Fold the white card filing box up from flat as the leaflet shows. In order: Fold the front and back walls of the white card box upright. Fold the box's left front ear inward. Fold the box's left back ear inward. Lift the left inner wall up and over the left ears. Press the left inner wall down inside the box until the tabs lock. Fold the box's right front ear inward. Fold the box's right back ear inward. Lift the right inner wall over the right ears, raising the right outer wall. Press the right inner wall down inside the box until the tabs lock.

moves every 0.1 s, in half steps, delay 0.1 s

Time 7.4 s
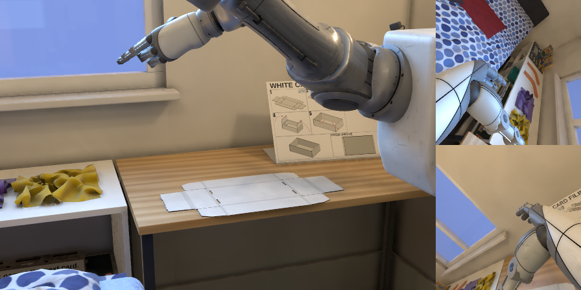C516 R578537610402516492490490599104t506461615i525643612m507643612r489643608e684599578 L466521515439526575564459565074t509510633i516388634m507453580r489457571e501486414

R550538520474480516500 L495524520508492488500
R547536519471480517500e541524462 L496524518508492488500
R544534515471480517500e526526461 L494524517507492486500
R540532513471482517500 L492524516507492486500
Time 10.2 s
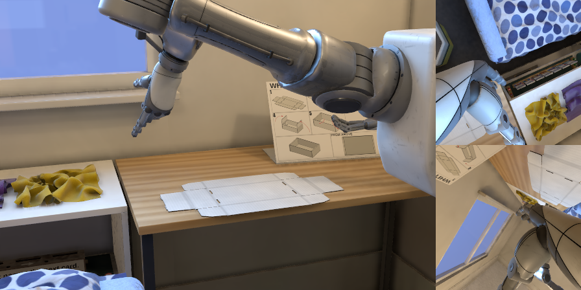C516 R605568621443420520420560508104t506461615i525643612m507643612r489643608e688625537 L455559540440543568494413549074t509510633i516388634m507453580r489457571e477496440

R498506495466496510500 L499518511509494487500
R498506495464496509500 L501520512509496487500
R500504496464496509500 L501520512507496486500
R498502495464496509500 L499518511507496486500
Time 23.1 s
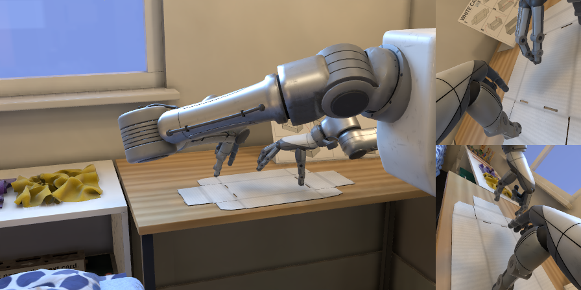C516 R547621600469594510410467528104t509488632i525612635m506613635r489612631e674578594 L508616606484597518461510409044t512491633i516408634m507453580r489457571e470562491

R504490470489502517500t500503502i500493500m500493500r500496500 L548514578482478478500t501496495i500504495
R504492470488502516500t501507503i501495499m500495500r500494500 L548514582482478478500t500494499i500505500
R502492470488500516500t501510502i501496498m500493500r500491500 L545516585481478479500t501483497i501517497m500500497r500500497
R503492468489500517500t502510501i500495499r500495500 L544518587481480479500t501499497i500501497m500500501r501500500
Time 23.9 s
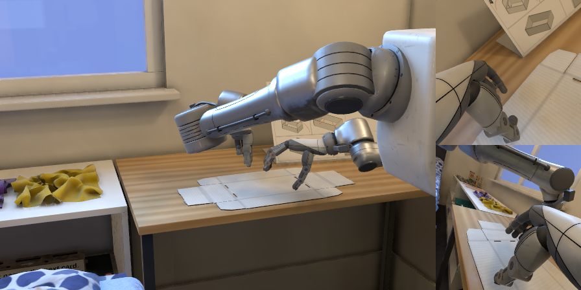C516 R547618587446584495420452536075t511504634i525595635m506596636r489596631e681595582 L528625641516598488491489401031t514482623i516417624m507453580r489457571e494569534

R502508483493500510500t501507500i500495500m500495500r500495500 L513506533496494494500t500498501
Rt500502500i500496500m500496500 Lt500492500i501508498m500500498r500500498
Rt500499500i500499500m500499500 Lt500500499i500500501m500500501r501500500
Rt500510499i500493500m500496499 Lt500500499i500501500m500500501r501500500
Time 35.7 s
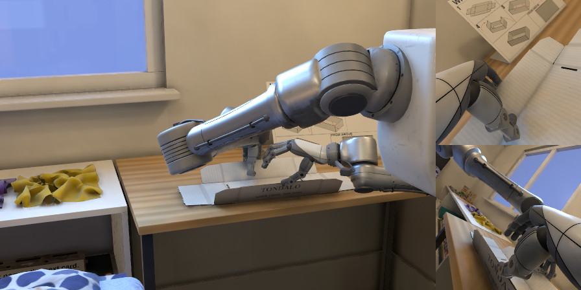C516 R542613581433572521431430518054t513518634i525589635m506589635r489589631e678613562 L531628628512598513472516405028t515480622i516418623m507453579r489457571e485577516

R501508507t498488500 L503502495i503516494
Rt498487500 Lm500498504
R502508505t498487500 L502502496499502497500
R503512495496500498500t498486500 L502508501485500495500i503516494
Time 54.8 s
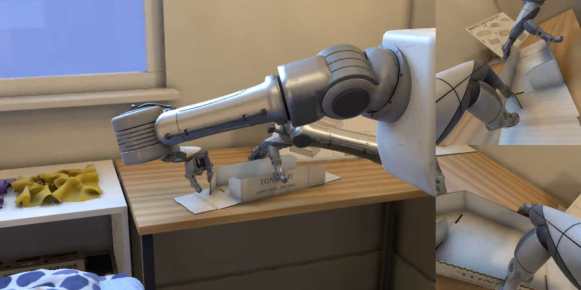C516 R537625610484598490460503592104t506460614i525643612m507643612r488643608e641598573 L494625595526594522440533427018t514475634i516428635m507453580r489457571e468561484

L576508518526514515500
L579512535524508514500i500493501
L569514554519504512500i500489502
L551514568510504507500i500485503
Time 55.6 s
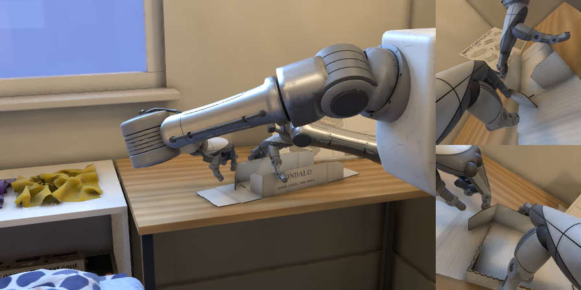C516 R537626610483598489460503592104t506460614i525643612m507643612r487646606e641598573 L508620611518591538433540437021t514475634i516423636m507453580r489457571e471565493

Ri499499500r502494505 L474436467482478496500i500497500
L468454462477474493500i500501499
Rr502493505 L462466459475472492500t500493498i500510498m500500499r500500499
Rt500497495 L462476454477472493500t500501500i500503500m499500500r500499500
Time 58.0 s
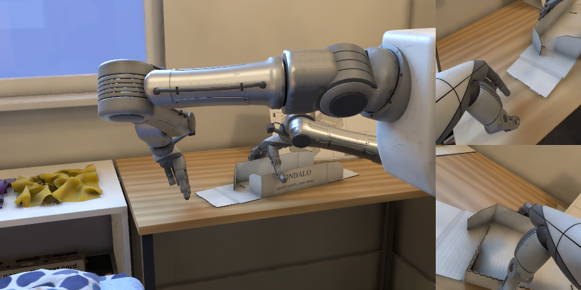C516 R537626610483598490461503592104t506460614i525642612m507643612r489644608e640597573 L483624575531594485502483401027t514479634i516419635m507453580r489457572e464538476

L572508540519534498500t500495500i500505500m500500499r500500499
L569510541516534499500t500499500i500501500m500500499
L566514537514530498500t500497500i500504500
Rr501490506 L559518534513524497500t500501500i500499500m500500501
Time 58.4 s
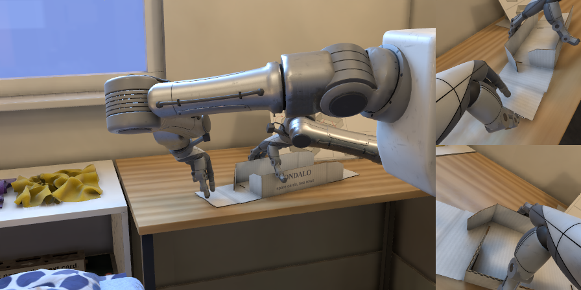C516 R537626610483598490461503592104t506460614i525643612m507643612r489644608e640597572 L500627586528595489474497403023t514477634i517422635m507453580r489457571e465548485

L547520526509514500500
Rt500498497 L535520520e509524527
L523520512e507516521
R503504499 L513518506
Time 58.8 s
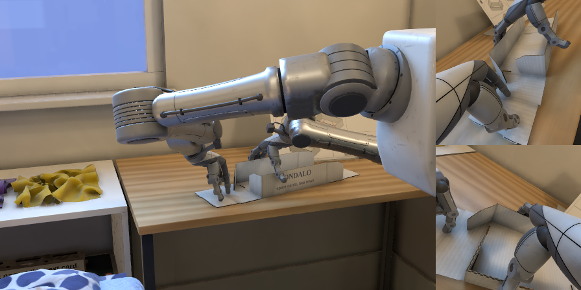C516 R537626610483598490461503592104t506460614i525643612m507643612r489643608e640597573 L507631590528596491468500405024t514477634i517421635m507453581r489457571e467552490

R508504502500498500500 L506516501
R516506508r502491507 L505518498
R528504516499496502500 L504518497501500498500t501496500
R540504522499492502500r499493506 Lt500497500i500502500
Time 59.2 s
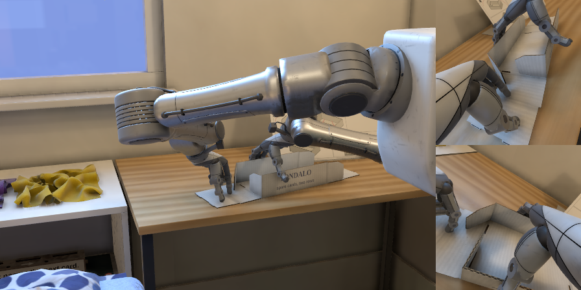C516 R539625611484598490459502591104t506460614i525643612m507643612r493641610e642598574 L507631591527596491468500405027t514480634i517421635m507453581r489457571e467553492

R547504528498492499500 Lt501490499i501509498m500500498r500500499
R545504527498494499500r497495503e547492526 Lt501482497i501517496m500500496r500500497
R543504526499494502500r496496502e549490527 Lt502476495i502520494r500500497
R543502526499492502500r496498502 Lt500502501i499491502m500500502r500500502
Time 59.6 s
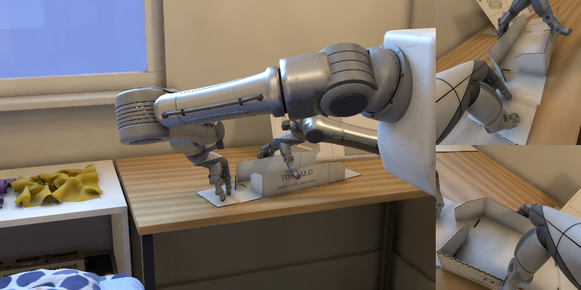C516 R547625616485598489453503588104t506460614i525643612m507643612r491639611e649597577 L507632591527596490468500405011t515471632i518434632m507453577r489456569e467553492

R537502520497494501500r496498501 Lt497513504m500500502
R521502511r497499501 Lt496520505i498484504m500500502
R507502504r498500500 Lt496521504i498486503m500500501
Rr498501500 Lt496522503i498488502
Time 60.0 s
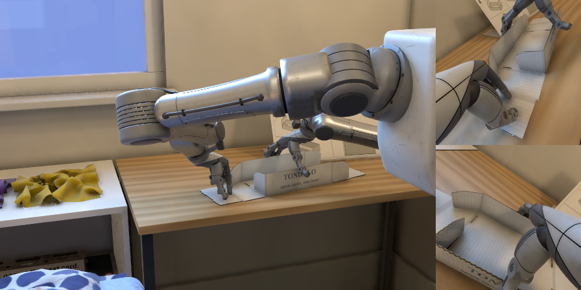C516 R552625619485598488450503587104t506460614i525643612m507643612r488639611e656596580 L508632592528596492468501405010t516467632i517427635m507453579r489456571e468554492

R501500498500500500500r499501499 L500500500500500500500t496523502i498489501
Ri500499500r499501499 Lt496523502i499491500
Rr500501499 Lt497517501i500499500
Rt500499497r501501499 Lt498511500i501504499
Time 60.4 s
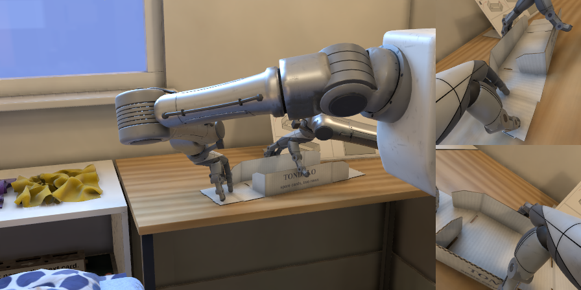C516 R552625619485598488450503587104t506460614i525643611m507643612r487641610e656596580 L508631593528596492468501405032t513483635i515415636m507453580r489456571e468554492

Rr501501499 Lt499507500i501505500
Ri500499501r501501499 Lt499504500i500504500
Rt500498497 Lt500502500i500502500
Rr501501500 Lt500501500
Lt500500499
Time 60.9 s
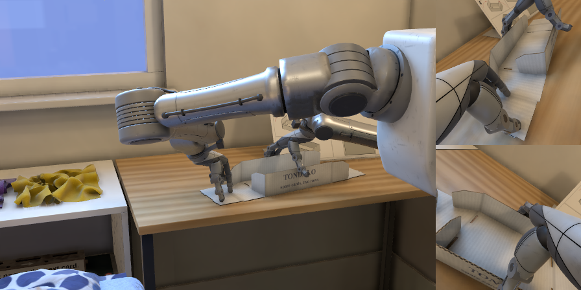C516 R552625619485598487450504587104t506461614i525643611m507643612r488643608e656596580 L508631592527596492468501405032t513485635i516421636m507453580r489456571e467553492

Lt500498500
Ri500498502 Lt501497500
Lt501496500
R504500502 L502510492t501495500
R509500504502498501500 L503520486499498497500t501494500
R511500505 L503524486t501494500
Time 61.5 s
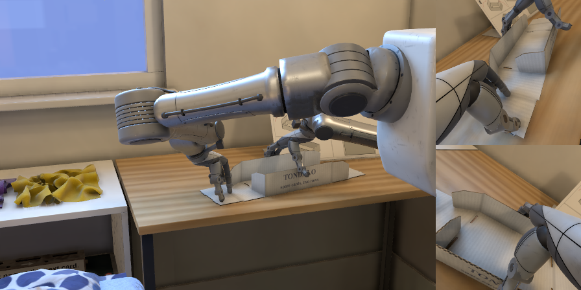C516 R553625619485598488450503586104t506460614i525643612m507643612r489644608e657596580 L507631591528596491468501405027t513481634i516421635m507453580r489456571e467553491

L504524488t501495500
Ri499498502
hold
Ri499497501
R503500504
R505496507496504498500t500499498i498497502m500499501r500499501
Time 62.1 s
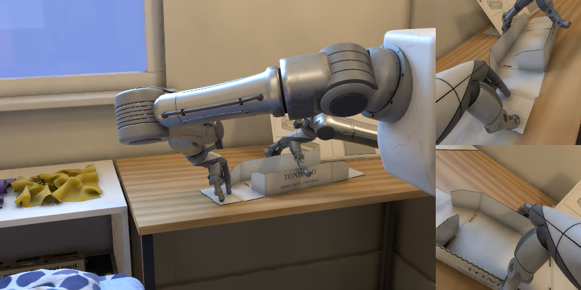C516 R553625619485598488450503586104t506460614i526642612m507643612r489644608e657596580 L507631591527596491468500405025t514478634i516421635m507453580r489456571e467553491

R508492511495506497500t500502501i499499501r500496503
R505492512494504499500t499507505i500497502m500497501r500494506 Lt501497501
R504492509t498516511i500492505m500495502
R504492509498502499500t498516510r500498501
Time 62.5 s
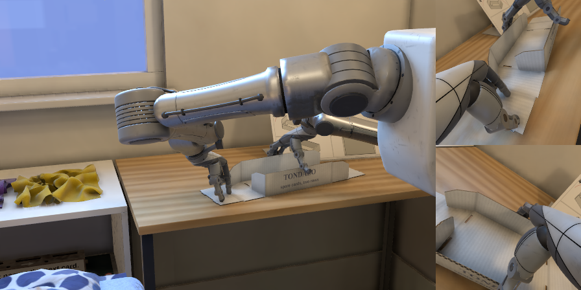C516 R555624621486598485453506588104t506463616i525640613m507641613r489639613e657595581 L507631591527596491468500405025t514478634i516421635m507453580r489456571e467553491

R504492509t498511506i499494504m500496503r500497502
R501496507t498509505i499493506m500495505 L505524494
R495496502502502501500t498503502i499496504m500497504r500499501 L495524493502502496500
R484498492502506501500t499500499i499500501m500499502 L481524493502506496500
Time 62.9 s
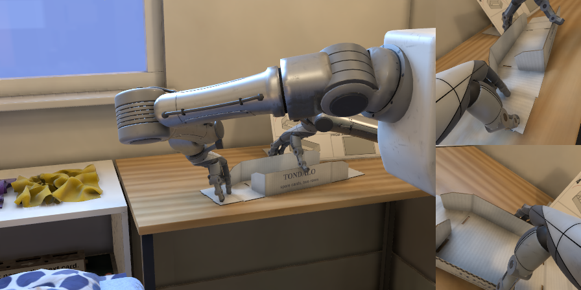C516 R555622622486598485453507588104t507470622i525634619m507635618r489636615e656594582 L507631591527596490468499405024t514477634i516421635m507453580r489456571e467553492

R470502483500510500500t499502500i500499501m500499502 L462524495504508497500t500498500
R460502478500512500500t499503501 L447524494504510497500
R457502474502512501500t499505503i501498501 L441524493501512498500t500502501i500502500
R455502473502512501500t499505503 L443524494501514498500t499504501
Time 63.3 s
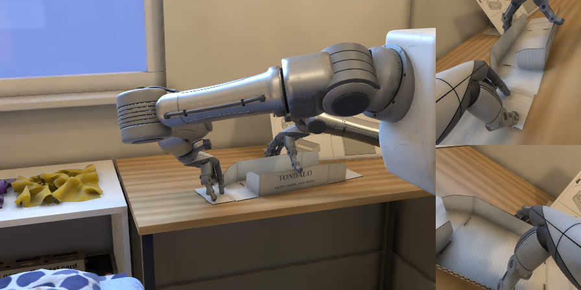C516 R549622619485598486460507592104t506468620i524635619m506636620r489636615e651594580 L500631591528595489462500407020t515472633i517418636m507453580r489456571e467554492

R462502477500510500500t499505503 L452524494500512500500t499506501i499504499
R469502482500508500500t499504502i501499501 L459524493500510500500t498508501i499505499
R479506488t499503502 L472522493t498509501i499506499
R488510492t499502501 Lt498511502
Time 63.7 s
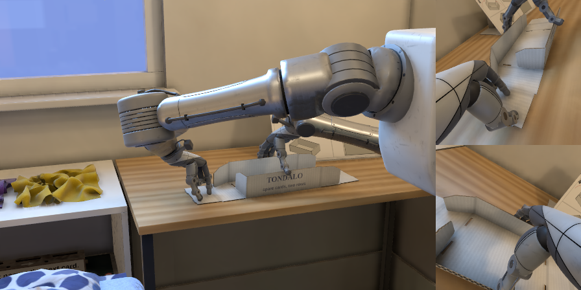C516 R542622616484598487467507594104t506469620i525635618m506636620r489636615e643594577 L491631591527595487455501411019t515471633i516419635m507453580r489456571e468555494

R496510496t499502501m500499501 L495522493t498512502i500505500
Rt500502501 Lt498513502
R498508499 L496522494500502500500t497515502
Lt497515502
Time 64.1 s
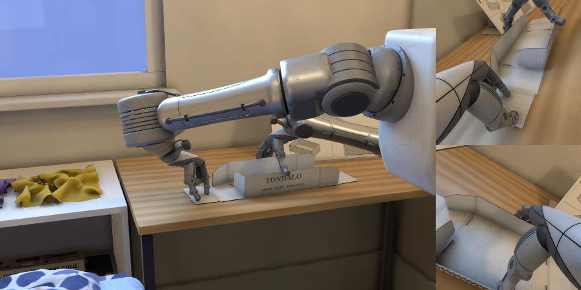C516 R542622615484598487467507594104t506466618i525636618m506636620r489637615e642594576 L490631591527595487455501411018t515471633i516422635m507453580r489456571e468556494

Rt500503502 Lt497516502
R502508501501500503500 L497522492t497518502
R506508505499500506500 L500520491t497519502
R511508510498500508500i499499501 L503518490t497520502
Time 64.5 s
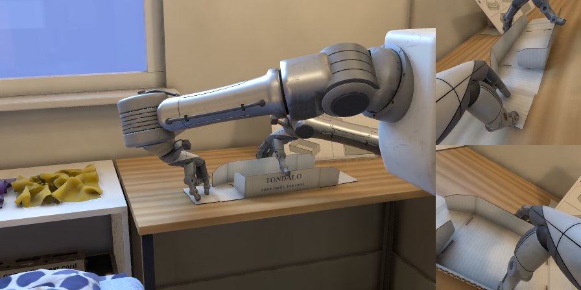C516 R542623615482597486467507594104t506464617i526635619m507636620r489637615e643595576 L490631591527595487455501411018t515472633i516423635m507453580r489456571e468556494

R513508513499500511500t500506504i499499501m500499500e527508504 L505514489
R511506510500498509500t501509506 L505500489t496521502i500501500
R509506504 L504478491501502498500i500499500
Rm500498501 L494462508508504497500i500498500e497488505
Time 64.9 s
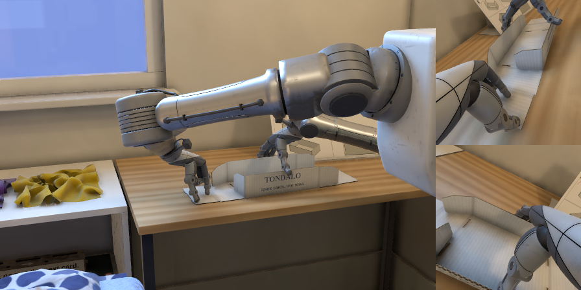C516 R543623617478596484466508594104t506465617i525635619m507635620r489636615e646595577 L491631590527595487454500411032t512486635i516424635m507453580r489456571e468555493

Rt500507505 L482456536513506495500t500498499i500499500
Rt500505504 L479468556516508495500t500501499
Rt500504503m500499500 L481484564518508495500t501498499
Rt500504502 L490496569518508495500t501495499i500501500
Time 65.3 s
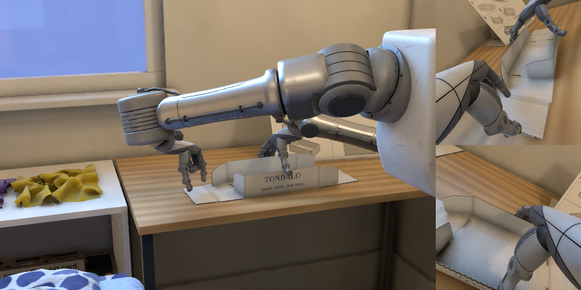C516 R543623617478596484466508594104t506466618i525635619m507634620r489636615e646596577 L487623599529595495450511414037t512491634i516423635m507453580r489456571e469555497

Rt500504502 L502506568516510495500t502491500
L519512561516508495500t502490500
L536514545515506496500t502489500
L532510525512504499500t500496499i501506499r500500499
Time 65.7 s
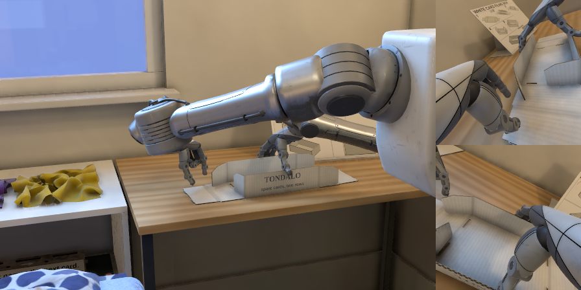C516 R543623617478596484466508594104t506465618i525635619m507634620r489636615e646596577 L490626614534594505445525420025t514479634i516423635m507453580r489456571e477564511

Lt501483496i503520495m500500497r500500497
Rt500503502 L504498500t500500501i500499500m500499500r500501500
Lt499500501i499496501m500500501r500500501e502496510
Lt499505502i498489503
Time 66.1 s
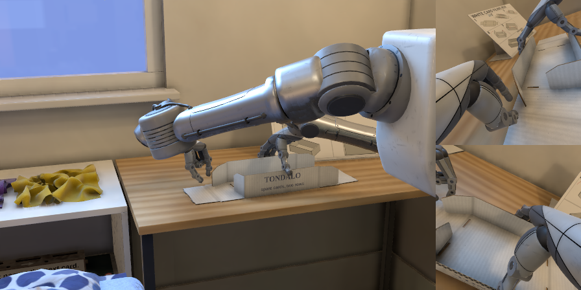C516 R543623617478596484466508594104t506465617i525635619m507635620r489636615e646596577 L492626616534594507444526421017t515474634i517428634m507453580r489457571e477565512

hold
hold
Li500499500
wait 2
Rt500504503 L504498500
hold
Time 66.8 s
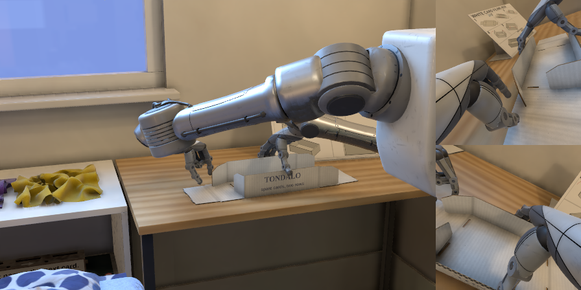C516 R543623617478596484466508594104t506465617i525635619m507635620r489636615e646596577 L492626616534594507444526421021t514475635i517424636m507453580r489457571e477564512

hold
Rt501506504m499499501 L504498496500502500500
R504510500 L512494481504508502500
R504512500502500501500 L519492467507516504500
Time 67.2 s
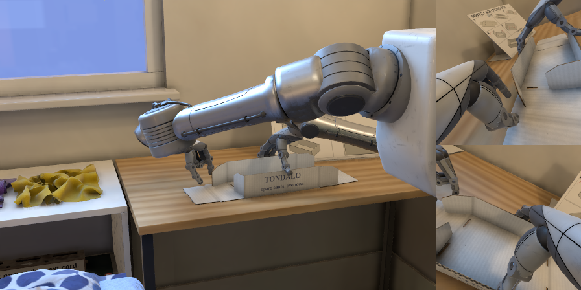C516 R543623617478596484466508594104t506465617i525635619m507635620r489636615e646596577 L492626615534594507443527422021t514475635i517424636m507453580r489456571e477564512

Rm500499500 L529492463513520504500
R503512499 L537496471520522505500
Rt500505503 L544500479523520507500
L547500486522518509500
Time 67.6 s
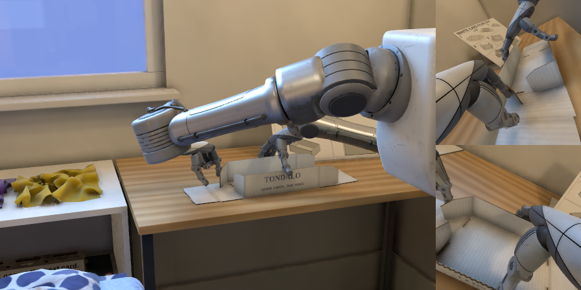C516 R543623617478596484466508594104t506464617i525635619m506634620r489636615e646595577 L500625608531594515430533437021t514475635i516424636m507453580r489456571e475567503

Rt500506504 L552500495524512510500e498512481
L552500503524506510500e499512484
L536500504515502505500e501510494
Rt500507505
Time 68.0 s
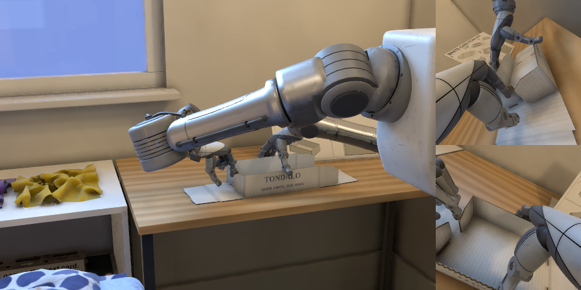C516 R543623617478596484466508594104t506464617i525635619m506634620r489636615e646595577 L508625609526593527424537446020t514475635i517424636m507453580r489456571e474568499

Li499499499
hold
Rt501509506 L505500503
L529500519508500502500
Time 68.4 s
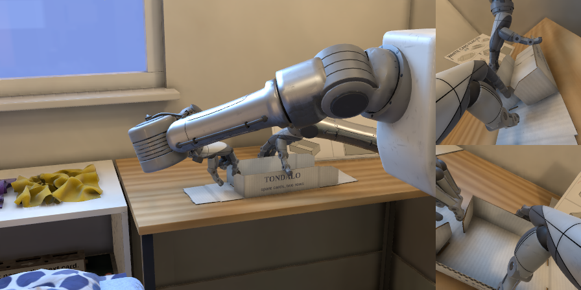C516 R543623617478596484466508594104t506464617i525636619m506634620r489636615e646596577 L509625609526592528424538447020t514475635i516425635m507453580r489456571e474568499

L548500537515500505500
L544500555513500506500
L530494562507500504500i500498501
L512466539
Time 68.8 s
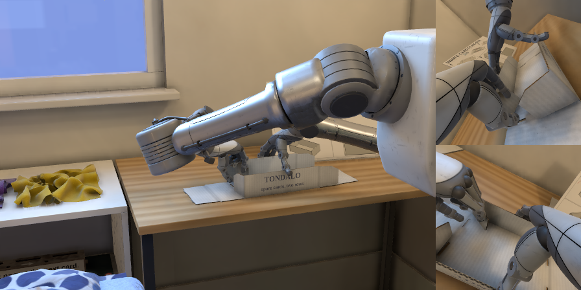C516 R543623617479596484466508594104t506465618i525636619m506634620r489636615e646596577 L517625619524591535423540450020t514475635i516424635m507453580r489456571e477572504

Rt500508505 L499436511500498500500e488462510
L485428486491490500500
L472436475481480497500i500501500
L464452469478474496500
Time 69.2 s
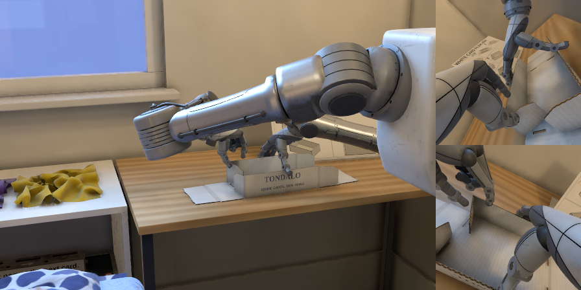C516 R543623617479596484466508594104t506464617i525636619m506634620r489636615e646595577 L514612619521593531427537442021t514475635i516423636m507453580r489456571e473561505

L460464464476472495500
L457472461475474496500
L454480462475474496500t500501500i500499500
L453488461475472496500
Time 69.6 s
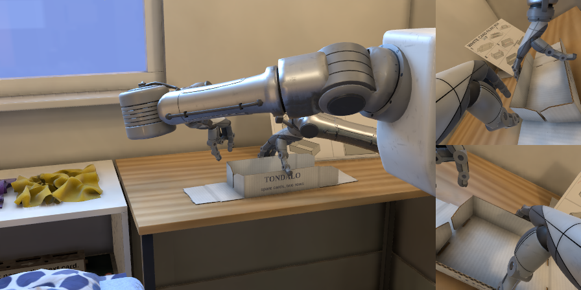C516 R543623617479596484466508594104t506465617i525636619m506634620r489636615e646595577 L505606612519596520440528425021t514475635i516423636m507453580r489456571e469552499

L453492459475472496500e487458473
L453498459475474496500t500501500i500499500
L453502461475474496500
Rt500507505 L453510461475472496500t500502500i500498500
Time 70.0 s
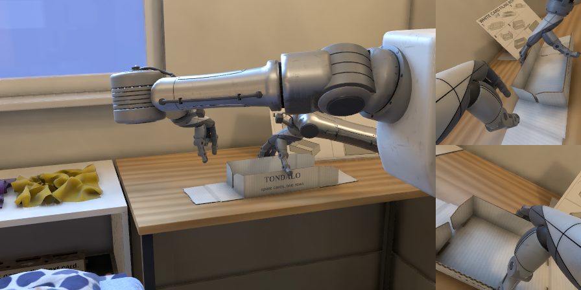C516 R543623617478596484466508594104t506465617i525636619m506634620r489636615e646596577 L495606602520598506458514410023t514476635i516422636m507453580r489456571e466543493

L453514461475472496500t500501500i500499500
L454522462475474496500t500502500i500498500
Rt501508506 L458528463477474497500t500501500i500500499
Rt501510506 L462538468475474496500t500502500i500498500
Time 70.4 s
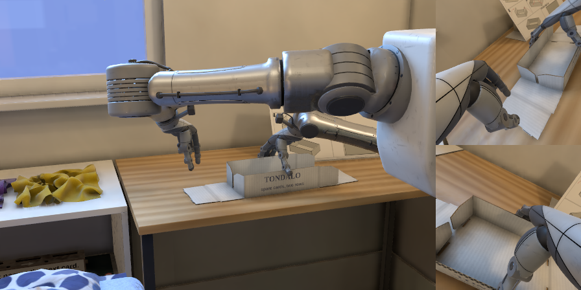C516 R543623617478596484466508594104t506464617i525636619m506634620r489636615e646596577 L483611592524597491480496402025t514478634i516420635m507453580r489456571e465539487

L466546474475474496500
Rt501511507 L478554482479476498500
Rt500510507 L487552489482480500500
Rt500508505 L496534494489488499500e504510520
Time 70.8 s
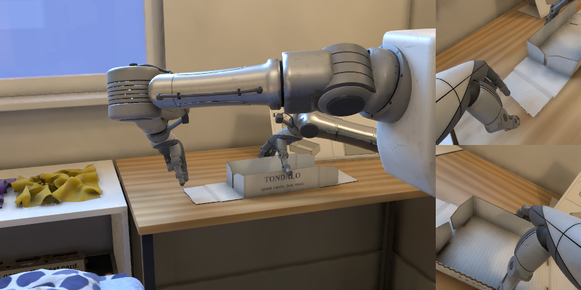C516 R543623617479596484466508594104t506465618i525636619m506634620r489636615e646596577 L478622587529593480498479402027t514479634i516419636m507453580r489456571e465543489

Rt500507504 Le502500510
L503498499499500502500
hold
Rt500507505 L502498501
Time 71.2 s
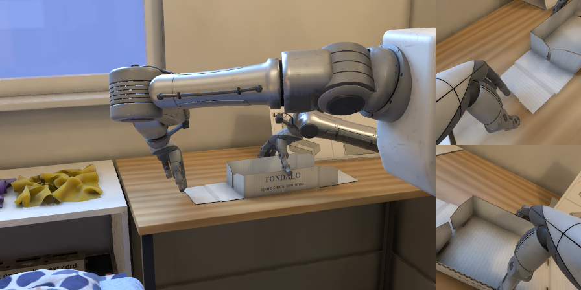C516 R543623617479596484466508594104t506465617i525636619m506634620r489636615e646595577 L477623587530593478499478403027t514479634i516419636m507453580r489456571e465542490

Rt500506504 L502500501
L504516502
Rt501507505 L506530501
Rt501508505 L506532501
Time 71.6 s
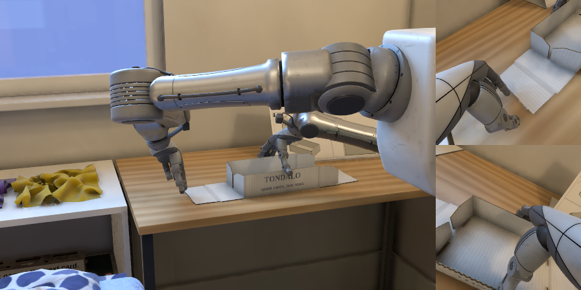C516 R543623617478596484466508594104t506464617i525636619m506634620r489636615e646595577 L478626587530593478499477403027t514479634i516419636m507453580r489456571e466543491

L504524502502498501500
Rt501509506 L504514502
L506506501
Rt500508505 L511502501
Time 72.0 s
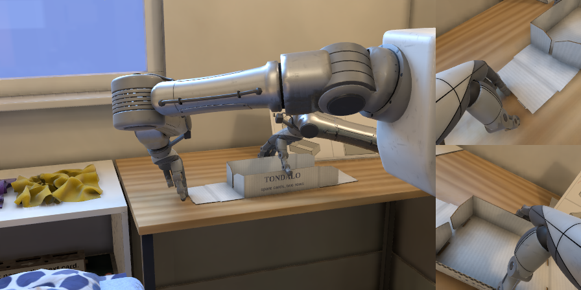C516 R543623617479596484466508594104t506465617i525636619m506634620r489636615e646595577 L478630588530593479500478402027t514479634i516419635m507453580r489456571e466546491

L514502503
Rt500507505 L514496503
L514492503
Rt500507504 L512484504
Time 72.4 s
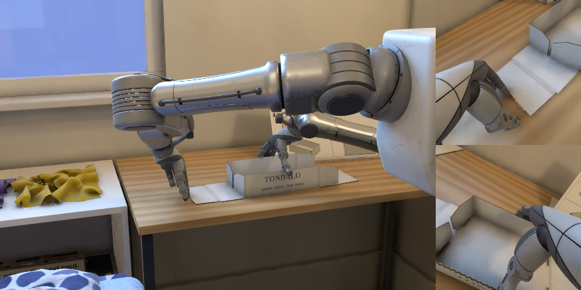C516 R543623617479596484466508594104t506464617i525636619m506634620r489636615e646595577 L480630588529593479501478402027t514479634i515420635m507453580r489456571e466546492

Rt501509506 L512476504i501498500
Rt501512508 L513468504
L518464504
Rt500511507 L521464506i502497501
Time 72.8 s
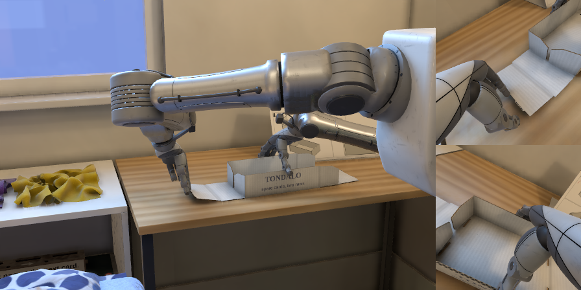C516 R543623617478596484466508594104t506464618i525636619m506634620r489636615e646595577 L481624589529593479501478402026t514479634i515421635m507453580r489456571e466543491

L528466507
Rt500510506 L533468510i502496501
Rt500509506 L537472512i503496501
Rt500509505 L539480511i503495501
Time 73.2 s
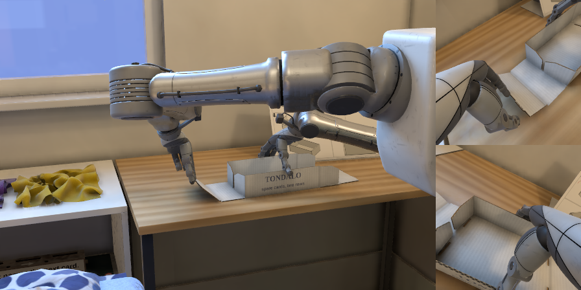C516 R544623617478596484466508594104t506465618i525636619m506634620r489636615e646595577 L486617591529594480501479402026t514479634i516421635m507453580r489456571e465541491

Rt500508505 L539486511
L528494507
Rt500507505 L515502501i501494501
Rt500507504
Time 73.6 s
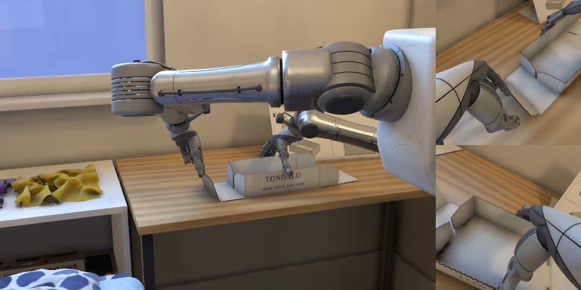C516 R544623617478596484466508594104t506465617i525636619m506634620r489636615e646595577 L490614593529594480501479402026t514479634i518421635m507453580r489456571e466540493

L505506498i499494500
Rt500508505 L503506499i499494500
L490504493
Rt500507505 L477504488499500497500i499493501
